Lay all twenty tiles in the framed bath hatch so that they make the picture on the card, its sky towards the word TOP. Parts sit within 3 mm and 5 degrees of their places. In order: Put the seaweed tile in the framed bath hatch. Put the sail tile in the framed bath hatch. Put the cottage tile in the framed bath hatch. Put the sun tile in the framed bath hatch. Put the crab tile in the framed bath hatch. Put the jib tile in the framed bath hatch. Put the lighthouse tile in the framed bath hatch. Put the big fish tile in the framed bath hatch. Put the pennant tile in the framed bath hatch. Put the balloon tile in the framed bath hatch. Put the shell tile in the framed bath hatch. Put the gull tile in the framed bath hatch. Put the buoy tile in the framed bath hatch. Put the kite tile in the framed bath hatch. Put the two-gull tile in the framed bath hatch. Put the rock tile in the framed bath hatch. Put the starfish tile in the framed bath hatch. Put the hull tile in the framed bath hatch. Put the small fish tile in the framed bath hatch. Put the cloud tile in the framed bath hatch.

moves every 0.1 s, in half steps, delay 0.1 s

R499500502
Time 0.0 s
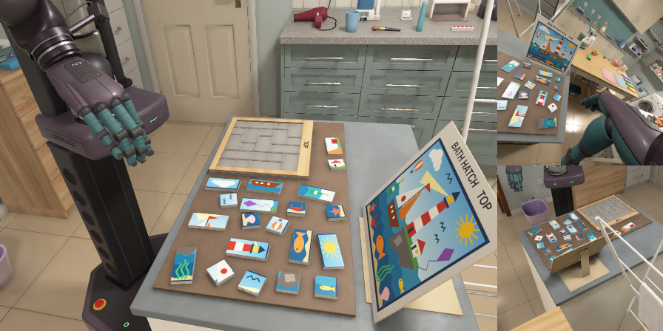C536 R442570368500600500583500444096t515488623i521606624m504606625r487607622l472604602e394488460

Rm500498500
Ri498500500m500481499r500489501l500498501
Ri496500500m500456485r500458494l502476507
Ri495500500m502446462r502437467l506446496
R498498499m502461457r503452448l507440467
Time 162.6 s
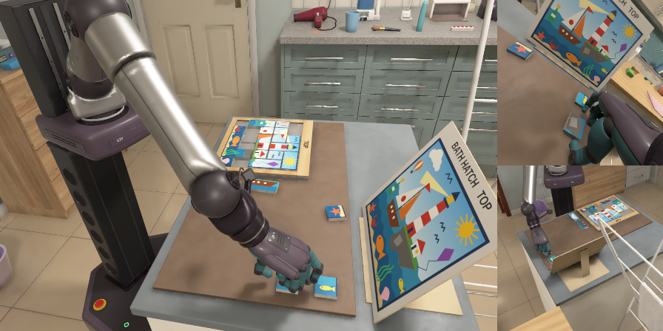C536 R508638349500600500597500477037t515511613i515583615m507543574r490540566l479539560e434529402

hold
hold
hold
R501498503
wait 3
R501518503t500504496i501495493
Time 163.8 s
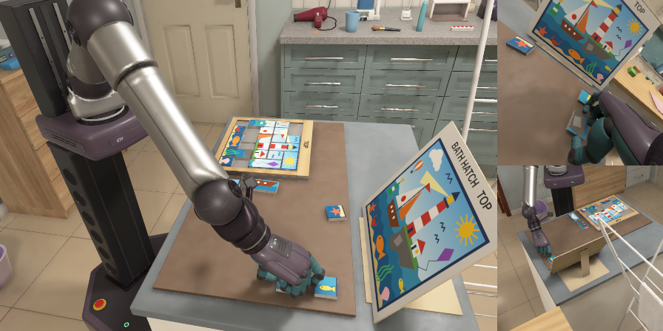C536 R509642350500600500597500477028t516517607i516577608m507543574r490540566l479539560e434532400

R496502502t500505500i500495500
Ri500495500
Rt500499500i500499500
R499498502t500502499i500496499m500500499r500500499l500500499
R499494502t500506498i501493497m500500497r500500497l501500497
R499482502t501509498i502491497
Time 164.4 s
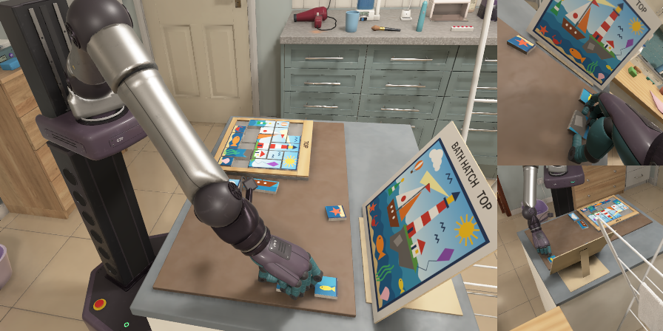C536 R509643350500600500597500477023t516519606i517572608m507543574r490540566l479539559e434532400

R498470503500502500500m500500497r500500497l501501497
R495458521500508500500t501510498i501490497m500500497r500500497
R491454545500516500500i501490497m500500497l500500498
R487456583500530500500m500500497r499500497l500500498
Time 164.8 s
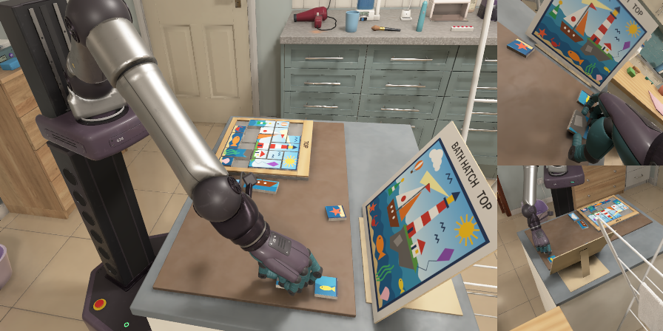C536 R508638351500600500597500475022t516520607i517572608m507543569r491540562l479540555e434527403

R481460617500542500500t501510497m500500497l500500498
R475468647500554500500m500500497r500501497l500501498
R470474666500560500500
R467482676500564500500m500500497r500501498l500501498
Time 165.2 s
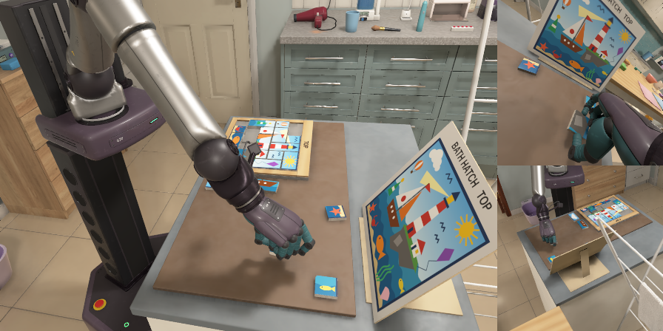C536 R506632369500600500589500454022t517521607i517572608m507543566r490541558l479540553e434513418

R465486679500566500500e542440673
R465492679500568500500e532454662
R462496677499570502500m500502499r500501499l500501499e518466638
R458502679501568503500
